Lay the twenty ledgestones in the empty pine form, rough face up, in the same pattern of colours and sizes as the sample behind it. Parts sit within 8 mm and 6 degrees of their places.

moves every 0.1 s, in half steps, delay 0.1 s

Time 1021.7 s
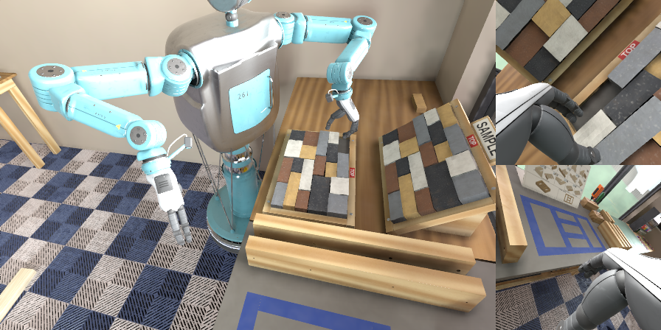C542 R447636361500600500531500405096t515488623i521606624m504606625e376569416 L572661474462592512413460528056t515489625i521417626m504418626e601596541

L596494556499498489500
L596498556499498489500
L596500556498498488500
L596500556498498488500
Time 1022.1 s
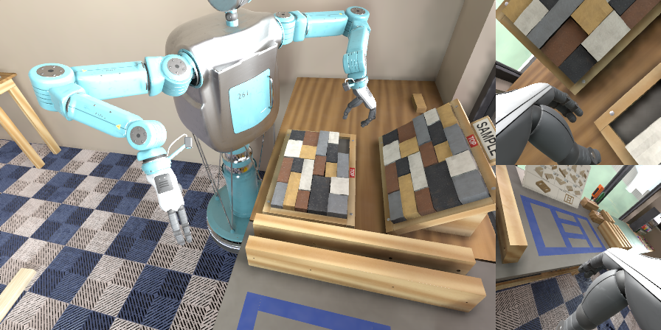C542 R448636361500600500531500405096t515488623i521606624m504606625e376568416 L592658485468594510410467527058t515489625i521417626m504417626e599592559

L596500556498498488500
L597500554496496489500
L597500554496496489500
L596500556499498489500
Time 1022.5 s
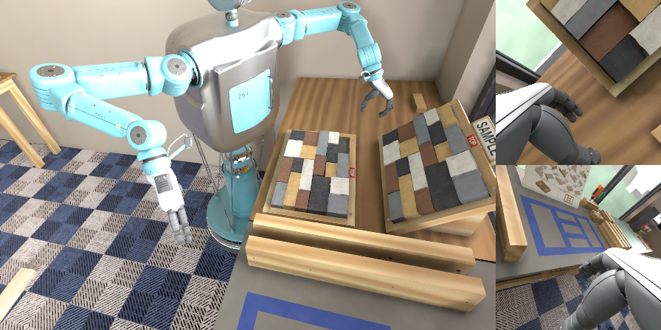C542 R448636361500600500531500405096t515488623i521606624m504606625e376568416 L613658496476597507407475526058t515489625i521417626m504417626e594591572

L596500556499498489500
L595500555498498488500
L595498555498498488500
L596498556496496489500
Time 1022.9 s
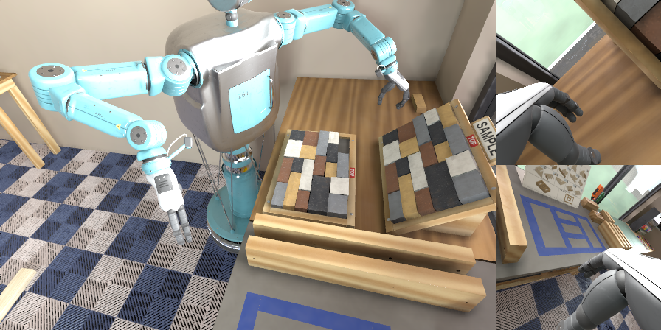C542 R448636361500600500531500405096t515488623i521606624m504606625e376568416 L631658507482598506405482525058t515489625i521417626m504417626e591589578

L596500556496496489500
L595504555498498488500
L595506555498498488500
L591512552498498488500
